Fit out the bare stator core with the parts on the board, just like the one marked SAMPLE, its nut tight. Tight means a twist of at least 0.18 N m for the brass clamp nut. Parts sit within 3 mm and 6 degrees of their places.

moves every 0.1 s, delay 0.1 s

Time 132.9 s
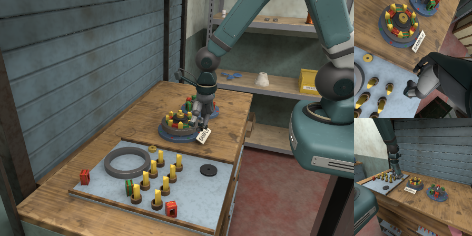C526 R517609448472580447541560569016t517525607i517569608m506543575e577480446

R481500435500473501500
R480500435500473501500
R480500435500472501500
R480500435500472501500
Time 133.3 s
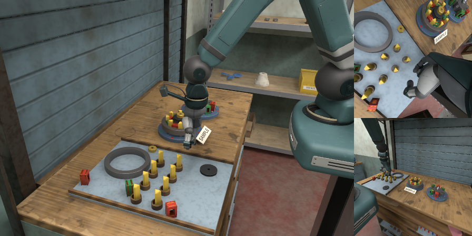C526 R510609420494580440509560579016t517525607i517569608m506543575e572483435

R480501436500473501500
R483504444500477501500
R486508454500481501500
R491514473500488501500
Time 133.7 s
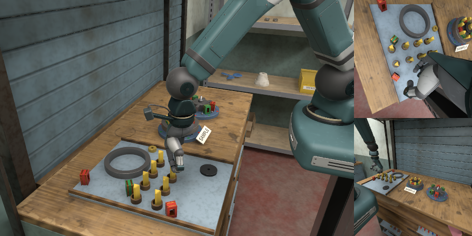C526 R503609394517580442479560577016t517525607i517569608m506543575e565489424

R496517489
R498511498
R499504500
hold
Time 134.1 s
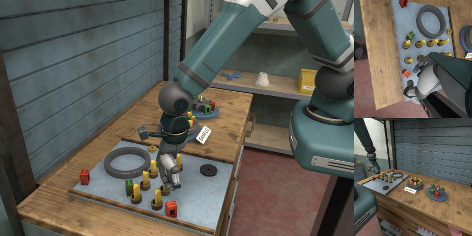C526 R501615387523580444470560574016t517525607i517569608m506543575e560494420

R500500500500500500500
Rt501503503
Rt501509505
hold
Rt500506504
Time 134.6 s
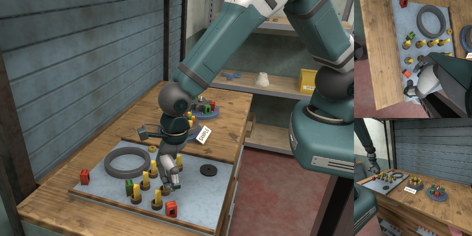C526 R501615387523580444470560574014t518527609i517569608m506543575e560494420

Rt500502504
Rt499500504
Rt499499503
Rt499498503
Rt500498503
Rt500497503
Rt500497503
Rt499497503
Rt499497503
R501502500
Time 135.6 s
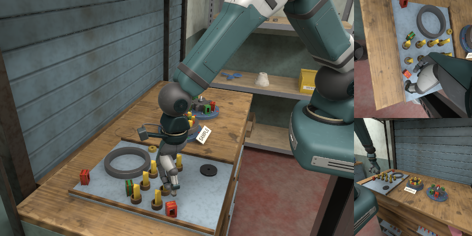C526 R501615387523580444470560574012t517529620i517569608m506543575e560494420

R501510500
R501518499
R500523498t500499501
R501523498
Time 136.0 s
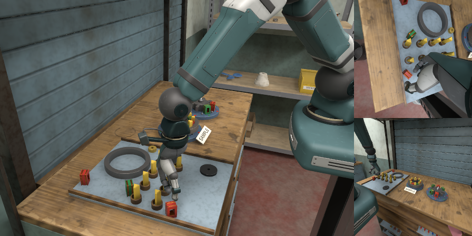C526 R501619387523580444470560574014t516527622i517569608m506543575e558496419

R501516498
R502508497
R501503497t500499500
Rt500499500
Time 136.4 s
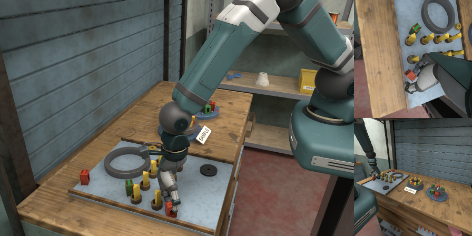C526 R502626386523580444470560574015t516526623i517569608m506543575e555500417

R500500500
hold
Rt499485501
Rt500502500
Rt501523497
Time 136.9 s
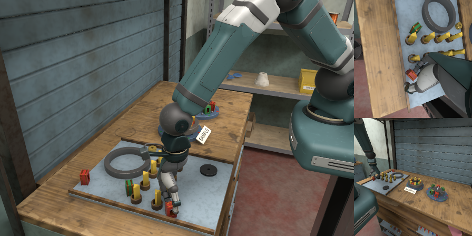C526 R502626385523580444470560574018t516523623i517569608m506543575e555500416

hold
Rt501520497
Rt500509498
Rt501509497
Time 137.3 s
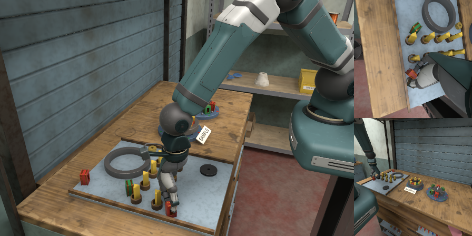C526 R502626385523580444470560574001t516541622i517569608m506543575e555500416

Rt503508497
Rt503508497
hold
Rt502506497
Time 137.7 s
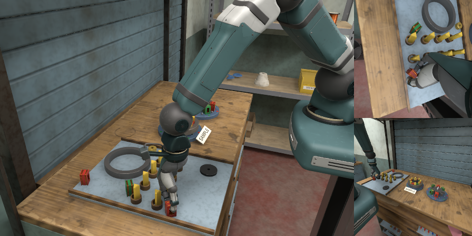C526 R502626385523580444470560574000t517543621i517570608m506543575e555500416

hold
hold
R500496500
R500489500
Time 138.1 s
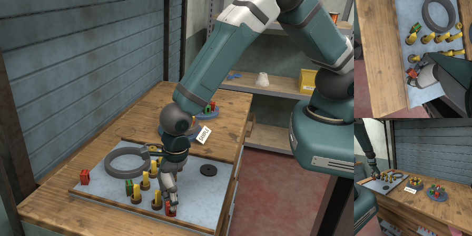C526 R502626385523580444470560574000t518543621i517571608m506543575e555500416

R500476500
R501464502
R502456511500501500500
R504457524500502500500
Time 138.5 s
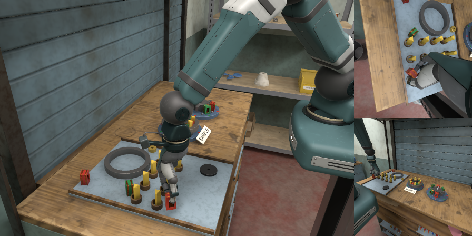C526 R502617385523580444470560574000t518543621i517571608m506543575e560495418

R508472544500504500500
R512489560500505500500
R514499568500506500500
R514501570500506500500
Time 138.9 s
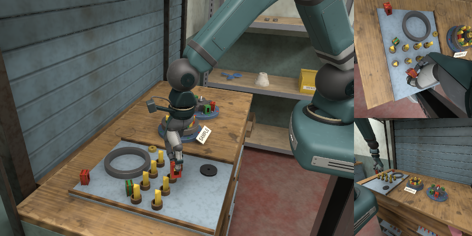C526 R505605403519580443474560576000t518543621i517571608m506543575e569486429

R514500570500506500500
R514500570500506500500
R514501570500506500500
R514501570500506501500
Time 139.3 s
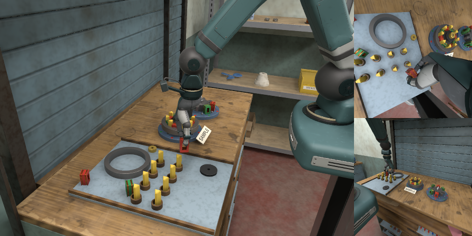C526 R510605432513580442481560578000t518543621i517571608m506543575e574482441

R514501570500507501500
R514500570500507500500
R514500570500506500500
R514501570501506501500
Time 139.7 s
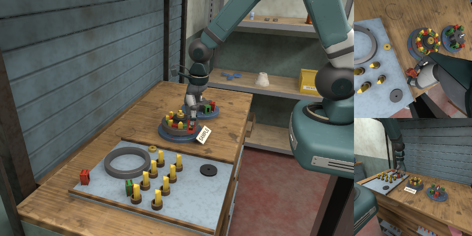C526 R516605462507580441488560579000t518543621i517572608m506543575e577481452

R514501570501506501500
R514500571501506500500
R514500571501506500500
R514501570501506500500
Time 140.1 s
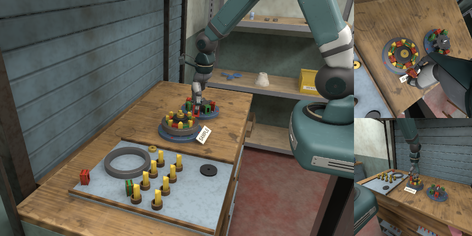C526 R521604491501581441495559581000t518543621i517572608m506543575e578483464

R513501571501507501500
R513501571501507501500
R514501571501506500500
R514501571501506500500
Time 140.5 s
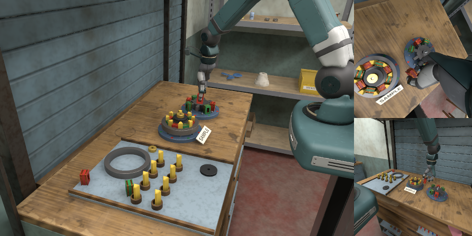C526 R527605521495581442503558581000t518543621i517572608m506543575e579489478

R514501571501506501500
R514502569501506501500
R512512561501506501500
R509523549501505501500
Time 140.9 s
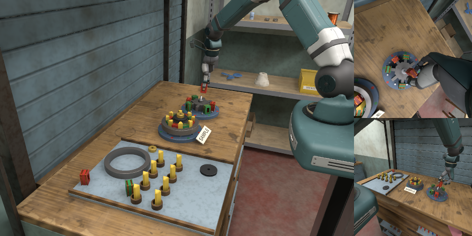C526 R532605550490581443510558581000t518543621i517572608m506543575e579499493

R505530528
R502532510
R500528501
R500521500
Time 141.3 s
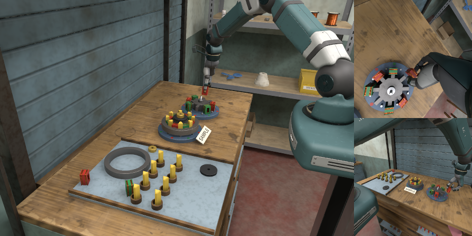C526 R535616564488582443513558581000t518543621i517572608m506543575e578511503

R500512500
hold
hold
hold
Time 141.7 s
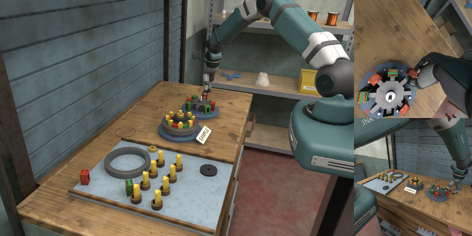C526 R535622564487582444513557581000t518543621i517572608m506543575e578514504

hold
R500502498
R499503495501500501500
R499504494
R499503494
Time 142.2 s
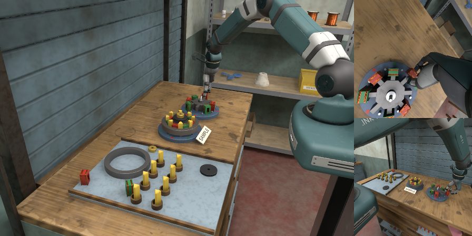C526 R535622563487582444513557581000t518543621i517572608m506543575e577513504

R499502495
R498502494500500500500t510504498
R498502494t513504498
R498502494t513504498
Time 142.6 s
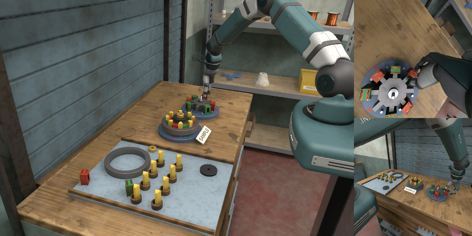C526 R534623561487582445513556582000t519543621i517571608m506543575e577512503

R498502496t509504498
Rt503502499i500499500
Rt497501500i500501500
Rt496502499i500501500
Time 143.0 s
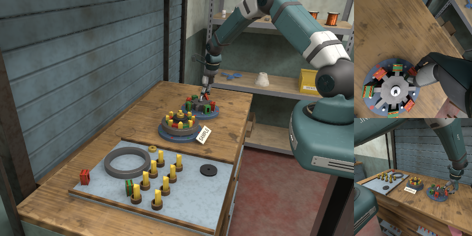C526 R534623559487582445513556582000t532545619i517569608m506543575e577511502

Rt495491501i500499500
Rt489483501i500499500
Rt486484501i500499500
Rt484483501
